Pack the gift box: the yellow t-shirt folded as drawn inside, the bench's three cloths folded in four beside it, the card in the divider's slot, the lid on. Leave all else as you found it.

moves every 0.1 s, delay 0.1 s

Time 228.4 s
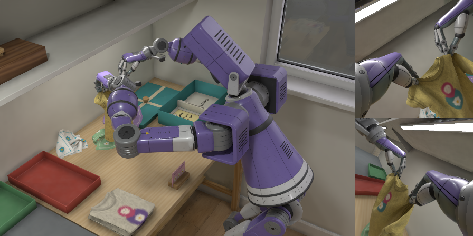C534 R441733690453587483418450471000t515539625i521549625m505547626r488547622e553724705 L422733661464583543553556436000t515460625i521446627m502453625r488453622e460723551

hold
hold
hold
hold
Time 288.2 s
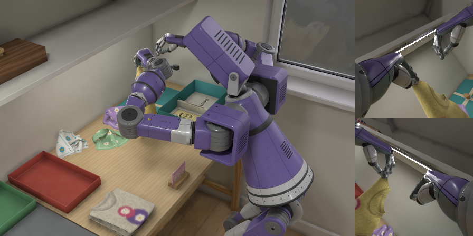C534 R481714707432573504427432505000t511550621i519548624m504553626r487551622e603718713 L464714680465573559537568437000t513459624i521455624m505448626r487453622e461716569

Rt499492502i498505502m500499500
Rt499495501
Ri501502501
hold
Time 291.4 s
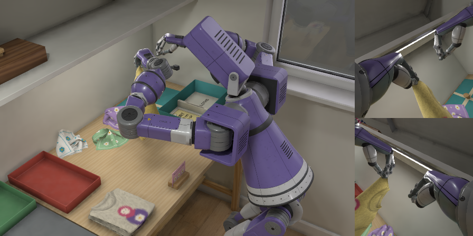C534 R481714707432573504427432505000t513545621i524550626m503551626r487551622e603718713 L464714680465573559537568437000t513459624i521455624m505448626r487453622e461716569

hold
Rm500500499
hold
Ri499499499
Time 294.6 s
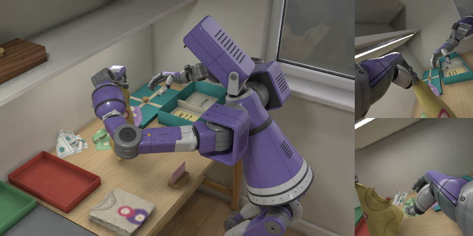C534 R477746680430555455440490579055t515512625i521582626m504582626r487582621e593736712 L446721647508588547484547413000t513459624i521455624m505447626r487453622e461716540

hold
R500499500
L500500500
hold
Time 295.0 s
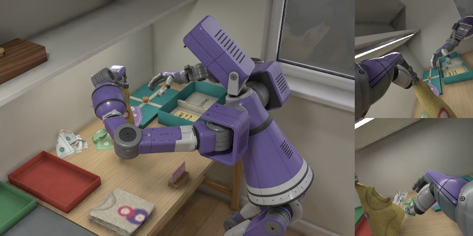C534 R477746680430555455440490579055t515512625i521582626m504582626r487582621e593736712 L446721647508588547484547413000t513459624i521455624m505447626r487453622e461716540

hold
hold
hold
hold
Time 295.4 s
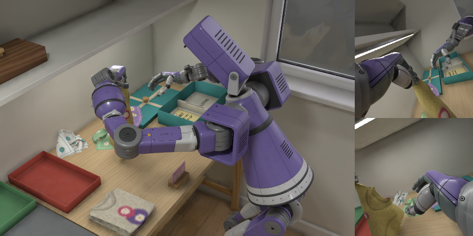C534 R477746680430555455440490579055t515512625i521582626m504582626r487582621e593736712 L446721647508588547484547413000t513459624i521455624m505447626r487453622e461716540

hold
hold
hold
hold
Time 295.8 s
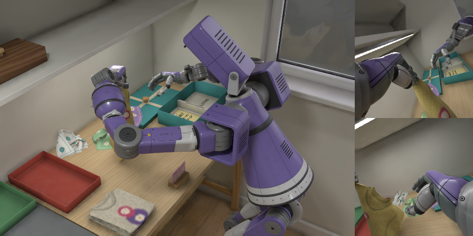C534 R477746680430555455440490579055t515512625i521582626m504582626r487582621e593736712 L446721647508588547484547413000t513459624i521455624m505447626r487453622e461716540

hold
hold
hold
hold
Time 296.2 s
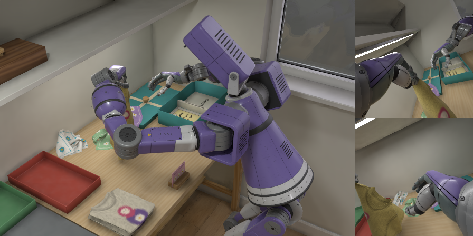C534 R477746680430555455440490579055t515512625i521582626m504582626r487582621e593736712 L446721647508588547484547413000t513459624i521455624m505447626r487453622e461716540

hold
hold
hold
hold
R498503500500498498500
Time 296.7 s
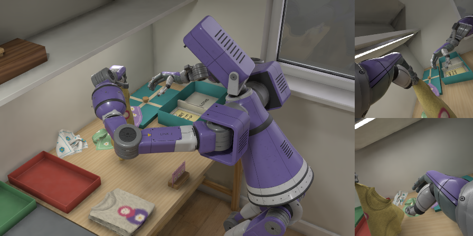C534 R477746680430555455440490579055t515512625i521582626m504582626r487582621e593736712 L446721647508588547484547413000t513459624i521455624m505447626r487453622e461716540

R496507499499495496500
R493511498499492493500
R491513498500490491500
R490514498500489490500
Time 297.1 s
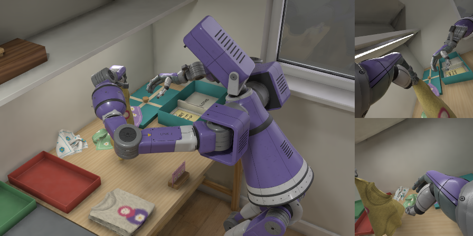C534 R475750679438560448433495574055t515512625i521582626m504582626r487582621e591735713 L446721647508588547484547413000t513459624i521455624m505447626r487453622e461716540

R490514497499489490500
R490514497499489490500
R490513497499489490500
R493510498500491493500
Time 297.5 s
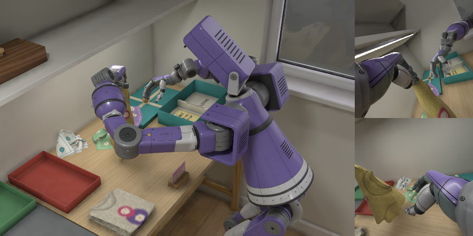C534 R472756677457567439422506562055t515512625i521582626m504582626r487582621e585733713 L446721647508588547484547413000t513459624i521455624m505447626r487453622e461716540

R495507498500494495500
R498503499
R500501500500499499500
hold
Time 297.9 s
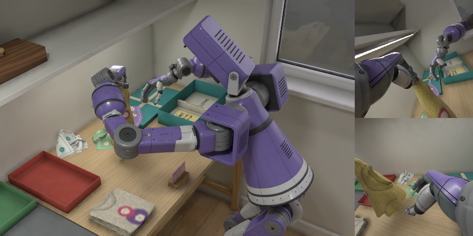C534 R470758676466569436418511556055t515512625i521582626m504582626r487582621e580733713 L446721647508588547484547413000t513459624i521455624m505447626r487453622e461716540

hold
R496509499499498501500t500502500i500498500m500497500r500497500
R492520498499495502500t500505500i500496500m500495500r500495500
R488530496498493502500
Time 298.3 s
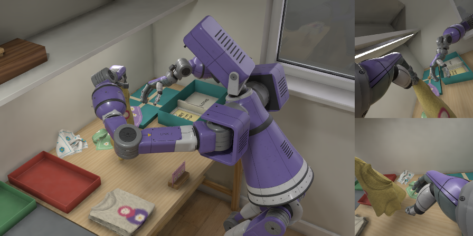C534 R469761676467568435417511554053t515513625i521581626m504580626r487581622e579733712 L446721647508588547484547413000t513459624i521455624m505447626r487453622e461716540

R485534495498491503500i500498499m500499499e486515494
R484535492498490503500t500509499i500494499m500497499
R484534490498489503500t499500500i500498500m500499500
R485531487498490503500
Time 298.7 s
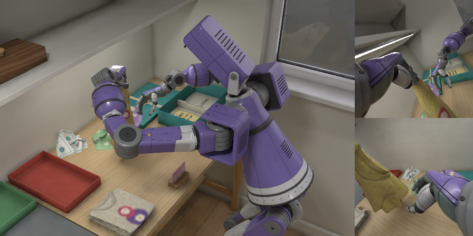C534 R464775673474565429410510542041t515520624i521576625m504576625r487578622e574740710 L446721647508588547484547413000t513459624i521455624m505447626r487453622e461716540

R486527486499491503500t500496500m500501500
R488524483499495502500i500501500
R488521481
R489518479
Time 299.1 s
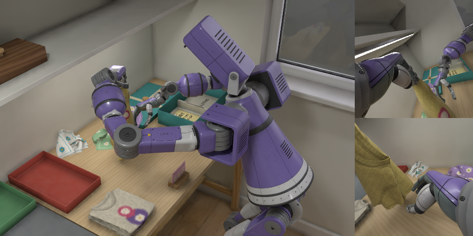C534 R458785667480563425406508532045t515517624i521577626m504577625r487578622e566748705 L446721647508588546484547413000t513459624i521455624m505447626r487453622e461716540

R489514479
R491509481e488501495
R493504482
R496501482
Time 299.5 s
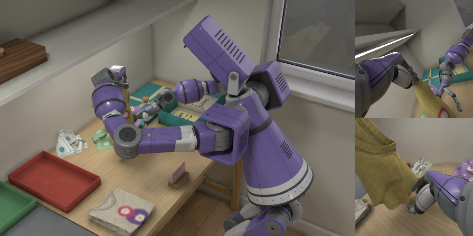C534 R454791658479563425406507532045t515517624i521577626m504577625r487578622e561751701 L446721647508588546484547413000t513459624i521455624m505447626r487453622e461716540

R498501483
R499501485
R500500486
R501501489
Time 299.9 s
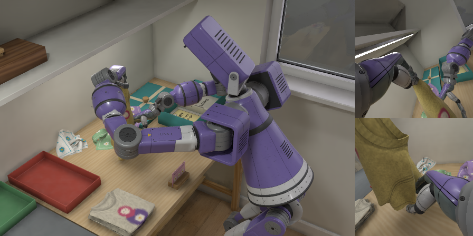C534 R453791652479563425406507532045t515517624i521577626m504577625r487578622e558751700 L446721647508588547484547413000t513459624i521455624m505447626r487453622e461716540

R502501492
R501500496
hold
hold
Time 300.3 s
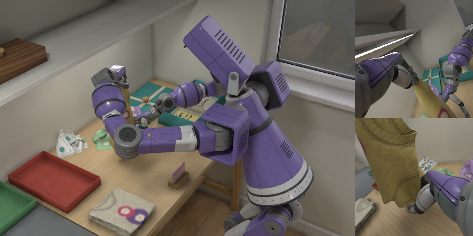C534 R454791649479563425406507532045t515517624i521577626m504577625r487578622e558752700 L446721647508588547484547413000t513459624i521455624m505447626r487453622e461716540

hold
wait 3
Rt500504500i500496500m500497500r500496500
Rt500505500i500495500m500496500r500495500
Rt500505500i500495500m500496500r500495500
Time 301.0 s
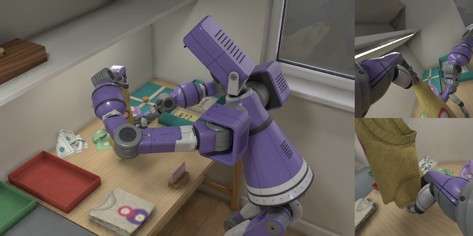C534 R454791649479563425406507532042t515518624i521575626m504575625r487575622e558752700 L446721647508588547484547413000t513459624i521455624m505447626r487453622e461716540

Rt500504500i500495500m500496500r500495500
Rt500504500i500494500m500496500r500495500
Rt500504500i500494500m500496500r500495500
Rt500504500i500494500m500496500r500495500
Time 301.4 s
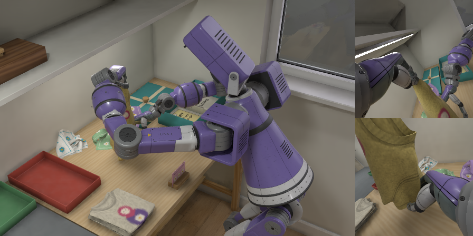C534 R454791649479563425406507532030t515524624i521568626m504570625r487569622e558752700 L446721647508588547484547413000t513459624i521455624m505447626r487453622e461716540

Rt500504500i500494500m500496500r500495500
Rt500504500i500494500m500496500r500495500
Rt500504500i500494500m500496500r500495500
Rt500504500i500494500m500496500r500495500
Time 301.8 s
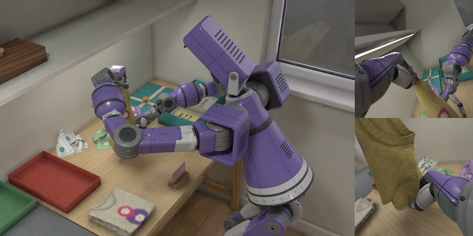C534 R454791649479563425406507532019t515528624i521561626m504565625r487563622e558752700 L446721647508588547484547413000t513459624i521455624m505447626r487453622e461716540

Rt500504500i500494500m500496500r500495500
Rt499505500i500494500m500496500r500495500
Rt499505500i500493499m500496500r500495500
Rt500505500i500493499m500496500r500495500
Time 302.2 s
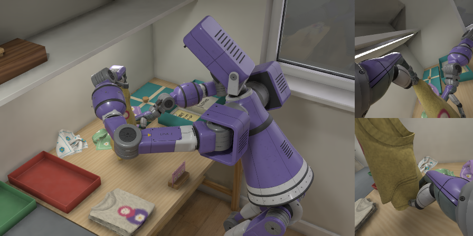C534 R454791649479563425406507532008t515534624i521554626m504560625r487556622e558752700 L446721647508588547484547413000t513459624i521455624m505447626r487453622e461716540

Rt500505500i500494499m500495500r500495500
Rt500505500m500495500r500495500
Rt500507500m500495500r500494500
Rt500504499i500499499m500495500
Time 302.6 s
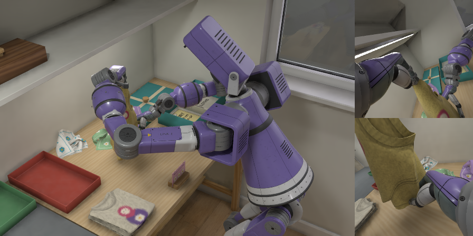C534 R454791649479563425406507532001t514536625i521549625m504554625r487550622e558752700 L446721647508588547484547413000t513459624i521455624m505447626r487453622e461716540

Rt501503499m500495500
Rm500495500
Rt501510498i500497499m500499499
Rt503523493i499491496m500497497
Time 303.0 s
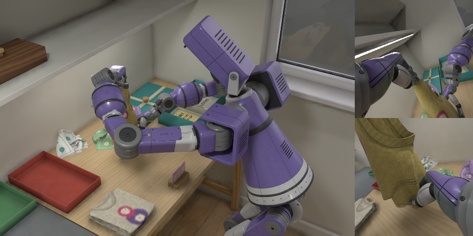C534 R454791649479563425406507532000t514534626i521548625m504550626r487547622e558752700 L446721647508588547484547413000t513459624i521455624m505447626r487453622e461716540

Rt504534486i498484493m501494496
Rt505538482i497480490m501491495
hold
hold
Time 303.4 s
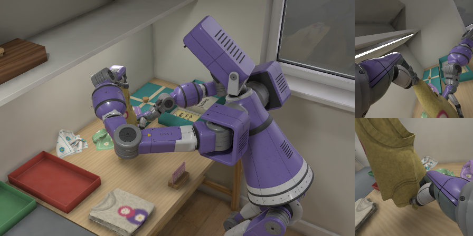C534 R454791649479563425406507532000t513538625i521549625m504551625r487547622e558752700 L446721647508588547484547413000t513459624i521455624m505447626r487453622e461716540

hold
hold
hold
hold
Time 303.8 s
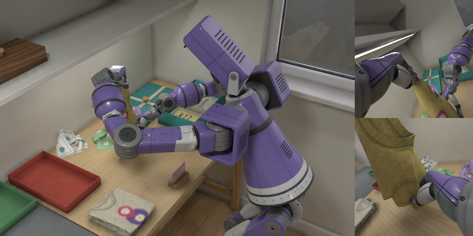C534 R454791649479563425406507532000t513538625i521549625m504551625r487547622e558752700 L446721647508588547484547413000t513459624i521455624m505447626r487453622e461716540

hold
R503496507503500501500 L499500500500499500500
R506492515506500502500 L497501500500497500500
R509486523510501502500 L495502499500496500500
R511483527512501502500 L494502499500495500500
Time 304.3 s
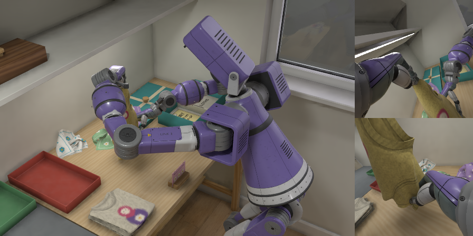C534 R455789653478567429406504533000t513539625i521549625m504551625r487547622e560750701 L445721647507588547487547413000t513459624i521455624m505447626r487453622e461716540

R511479529513501503500 L493503499500494500500
R510478530514501503500e515480513 L493503499500493500500
R508476529514501503500 L492503499500493500500
R507475528514501503500 L492503499500493500500
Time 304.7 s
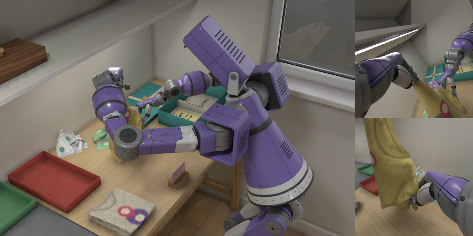C534 R459782664474577441406495534000t513539625i521549625m504551625r487547622e566744707 L442722647504588547493547412000t513459624i521455624m505447626r487453622e462716538

R506474527515502503500 L491504500500493501500
R505474526515503503500 L490504500501492501500
R504472525515504503500 L489505499501491500500
R502471523515504502500 L489505499501491500500
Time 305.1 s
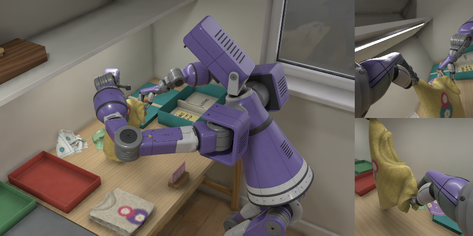C534 R461770678468587462408481535000t513539625i521549625m504551625r487547622e571737710 L438724646497588548504548412000t513459624i521455624m505447626r487453622e462716536

R500469523515505502500 L489505499501491500500
R499467523515505503500e500483503 L488506499502491500500
R499467521515505503500e500482503 L487506500502491501500
R498467519515504503500 L488505500502491501500e501495497
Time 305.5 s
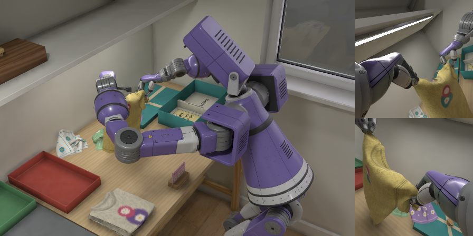C534 R461757688463591484412470536000t513539625i521549625m504551625r487547622e572731712 L433726646491587549515550415000t513459624i521455624m505447626r487453622e463716534

R496468518515505504500 L489504501502491501500
R495466517515505505500 L488504502502490501500
R495470514513505504500 L489506502501491500500
R495472513511504504500 L490504502501492500500
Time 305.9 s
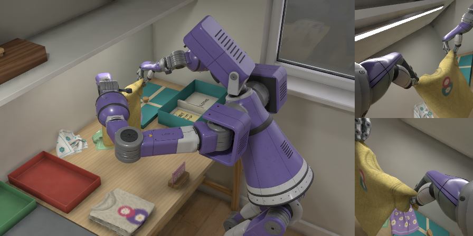C534 R460744696457590506416458534000t513539625i521549625m504551625r487547622e571725712 L427728647484586549526552419000t513459624i521455624m505447626r487453622e463714533

R496478510509503503500 L492503502501494501500
R497483506506502502500 L494502502501495501500
R498491503504502501500
R499497501502501501500
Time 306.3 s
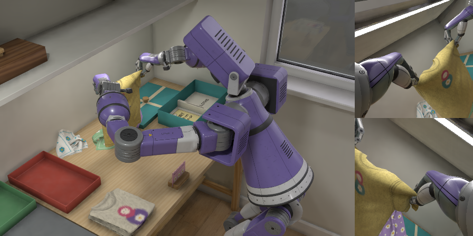C534 R458735700454587518419451533000t513539625i521549625m504551625r487547622e569722712 L424730647479585549533553422000t513459624i521455624m505447626r487453622e463715534

hold
hold
hold
hold
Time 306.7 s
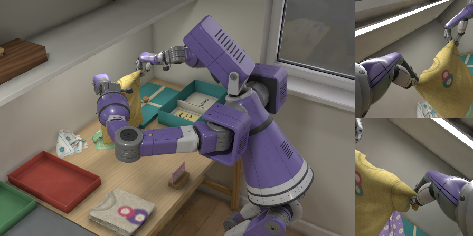C534 R458735701454587519420450532000t513539625i521549625m504551625r487547622e569722712 L424730647479585549533553422000t513459624i521455624m505447626r487453622e463715534

hold
hold
hold
hold
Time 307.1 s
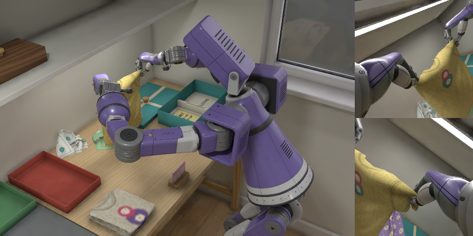C534 R458735701454587519420450533000t513539625i521549625m504551625r487547622e569722712 L424730647479585549533553422000t513459624i521455624m505447626r487453622e463715534

hold
hold
hold
hold
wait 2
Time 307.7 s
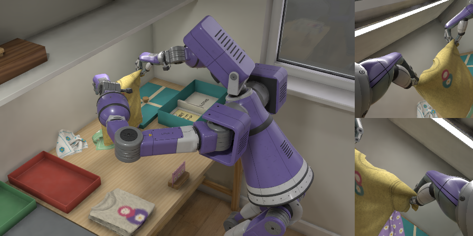C534 R458735701454587519420450533000t513539625i521549625m504551625r487547622e569722712 L424730647479585549533553422000t513459624i521455624m505447626r487453622e463715534

hold
hold
R491502506500500501500 L491503506
R483506511 L483506511
R482512512500500502500 L481512512
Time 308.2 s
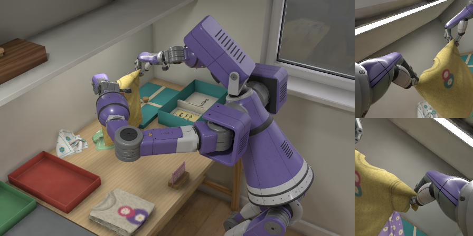C534 R456735702453586519420449533000t513539625i521549625m504551625r487547622e568722711 L422730649479585549533553422000t513459624i521455624m505447626r487453622e462715535

R488516507501500502500e495507498 L487516508499500500500
R501523499501501501500e502510500 L501522499498501499500
R512527492500502500500e509513502 L514527491497501499500e503505488
R520532487e514516502 L522531485496501498500
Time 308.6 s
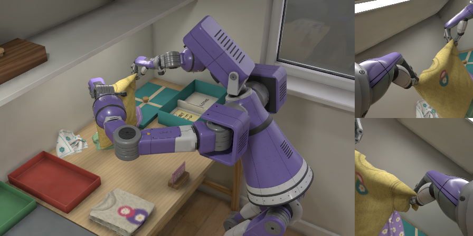C534 R453743704452585520421448533000t513539625i521549625m504551625r487547622e566725711 L419738651481586547532551420000t513459624i521455624m505447626r487453622e461717540

R523531486500502499500e515515502 L526531484496502498500
R522531486499502498500e513513501 L525531485495502498500
R521530486499502497500 L524531486495501498500
R520527487499502497500 L522528487495501498500
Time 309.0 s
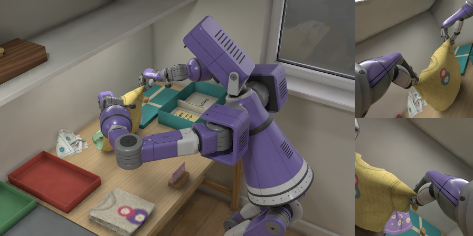C534 R462756698454586520421450536000t513539625i521549625m504551625r487547622e572731711 L429751644483589542532545417000t513459624i521455624m505447626r487453622e463720532

R520528487498502497500 L523530486495501498500
R521527487498501497500 L523529486495501498500
R522528486498501496500 L524529485495501498500
R522527486499501497500 L524528486495502498500
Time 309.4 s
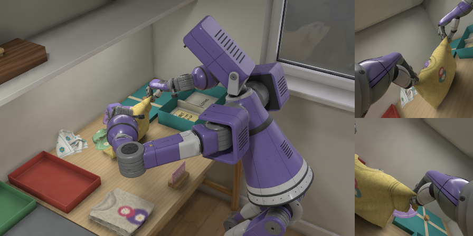C534 R469766693457588520420453538000t513539625i521549625m504551625r487547622e576737711 L438762639486592537532539414000t513459624i521455624m505447626r487453622e465724527

R521527486499501497500e509508499 L524529485494501498500
R521525487499501497500e508507499 L523527486494501498500
R522526487498502497500e508508499 L523527486495501498500
R523527485498502496500 L524527485495501498500
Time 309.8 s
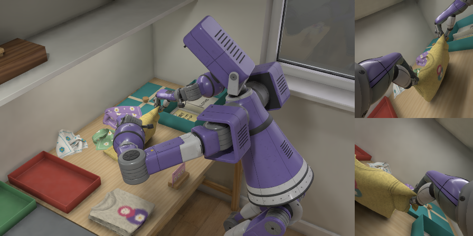C534 R480779687462591519419458540000t513539625i521549625m504551625r487547622e581740711 L449775632489595529532531410000t513458624i521455624m505447626r487453622e468728522

R523526485498501496500 L525527485495501498500
R523526485498501497500 L525527485495501498500
R522525486499501497500 L524528486495501498500e504505494
R522525486499502497500 L524527485494502498500e504505495
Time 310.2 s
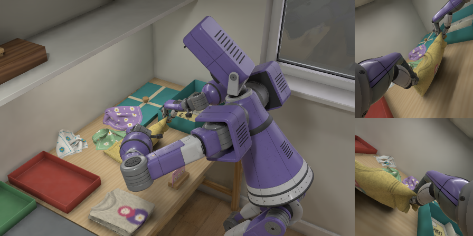C534 R490790681466593517418462543000t513539625i521549625m504551625r487547622e584745710 L459786625492597523531524408000t513458624i521455624m505447626r487453622e470732518

R523525485498502497500 L524526485494502498500e504506495
R523524485498502497500 L525527485494501498500
R523524485499502497500 L525527485494501498500
R522523485499502498500 L525527485495502498500
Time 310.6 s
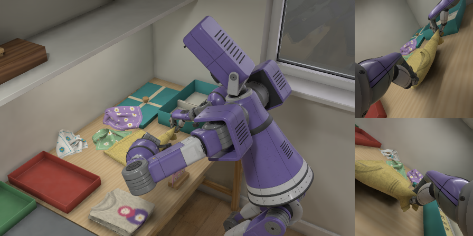C534 R499800675471594516418467546000t513539625i521549625m504551625r487547622e588750708 L470798619495599514530515406000t513458624i521455624m505447626r487453622e472735516

R522523486499502498500 L524526486495502498500
R522522487499502499500e507511494 L523524486496502499500
R520520488500502500500e506511494 L520522488497502499500
R515515490501502501500e504510494 L516517490498502499500
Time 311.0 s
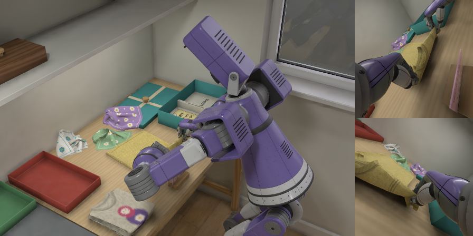C534 R508809669473595516419469549000t513539625i521549625m504551625r487547622e591756705 L480808613497600508527509404000t513458624i521455624m505447626r487453622e474739515

R511511492 L512512493
R506506496500501500500 L506507496
L502503499499500500500
hold
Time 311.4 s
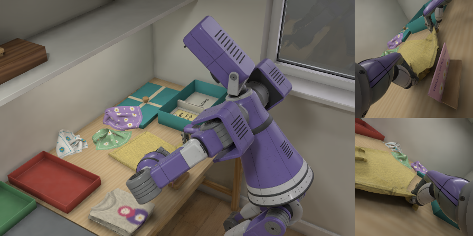C534 R513813666472595517420468550000t513539625i521549625m504551625r487547622e593759703 L484813610498600507526507404000t513458624i521455624m505447626r487453622e476742514

hold
hold
hold
hold
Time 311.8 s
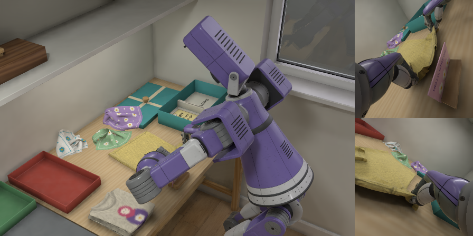C534 R512813666473595517420468550000t513539625i521549625m504551625r487547622e593759703 L484813610498600506526507404000t513458624i521455624m505447626r487453622e475742514

hold
hold
hold
hold
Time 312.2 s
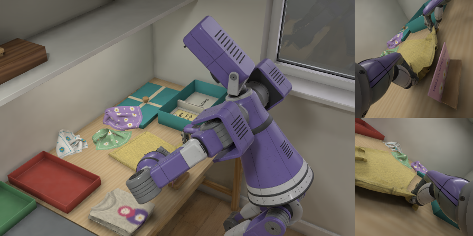C534 R512813666473595517420468550000t513539625i521549625m504551625r487547622e593759703 L484813610498600506526507404000t513458624i521455624m505447626r487453622e475742514

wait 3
R502501499499500499500 L501502499
R505503498498500497500 L503504499
R506504498498500496500 L504505498499500500500
R506504498498500496500 L503504499499501500500
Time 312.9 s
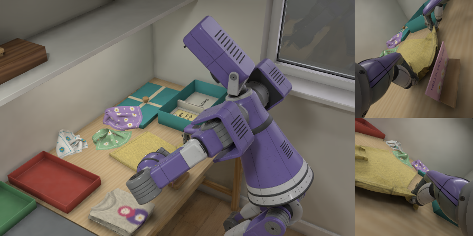C534 R514814666475596515419471551000t513539625i521549625m504551625r487547622e593759703 L485814610498600506526507404000t513458624i521455624m505447626r487453622e476742514

hold
R501501499499500499500 L500501500
hold
R500500500
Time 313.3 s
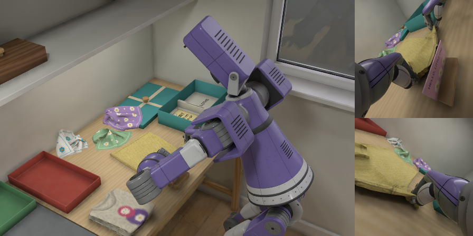C534 R515815665478597513418474551000t513539625i521549625m504551625r487547622e593758703 L485815610498600506525506403000t513458624i521455624m505447626r487453622e476743514

hold
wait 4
Rt506534483i498480490m501492495r500501500 Lt506472486i498515492m500511494r500499500
Rt504520491i499493497m500500498r500508501 Lt504485493i499501499m499503496r500492501
Rt502498498i500509500m500511500r499517501 Lt503506500i501488502m499490499r499483501
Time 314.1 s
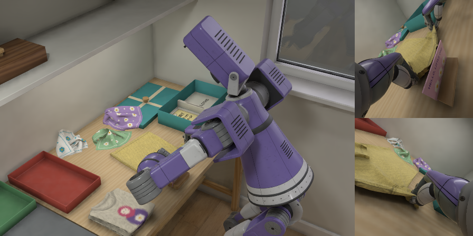C534 R515815665478597513418474551000t513539625i521549625m504551625r487547622e593758703 L485815610498600506525506403000t513458624i521455624m505447626r487453622e476743514

Rt502485499i500518500m500516500r499519500 Lt503517501i501480501m500486499r499481500
Rt502483500i500518500m500517501r501512499 Lt503520502i501481501m501486500r501488499
Ri500514500m500510501r501508499 Lt501514501i500486500r501492499
Rt500495501i500505500m500503501 Lt500505500m500497500
